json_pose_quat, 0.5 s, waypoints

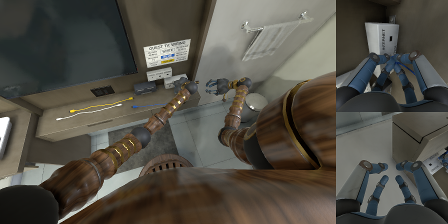R 650 -532 1, 54 46 -70, 59 39 71, 38, tips 0 -29 179, 29 0 179, 0 29 179, -29 0 179. L 710 -265 52, 68 4 -73, -46 -76 -47, 5, tips 0 18 176, 5 4 169, -4 -7 171, -19 -4 177. Base. Camera 96 -21 870, 44 -11 -89, -26 -97 0
{"right": {"position": [0.650, -0.532, 0.001], "rotation": [0.145, 0.424, 0.820, 0.356], "gripper": 0.038, "thumb": [0.000, -0.029, 0.179], "index": [0.029, 0.000, 0.179], "middle": [0.000, 0.029, 0.179], "ring": [-0.029, 0.000, 0.179]}, "left": {"position": [0.710, -0.265, 0.052], "rotation": [0.144, -0.874, 0.316, -0.339], "gripper": 0.005, "thumb": [0.000, 0.018, 0.176], "index": [0.005, 0.004, 0.169], "middle": [-0.004, -0.007, 0.171], "ring": [-0.019, -0.004, 0.177]}, "base": [0.000, 0.000, 0.000]}

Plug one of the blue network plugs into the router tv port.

{"left": {"position": [0.716, -0.266, 0.050], "rotation": [0.167, -0.856, 0.301, -0.385], "gripper": 0.000, "thumb": [0.001, -0.008, 0.157], "index": [-0.018, 0.000, 0.149], "middle": [0.000, 0.019, 0.149], "ring": [0.021, 0.005, 0.146]}}
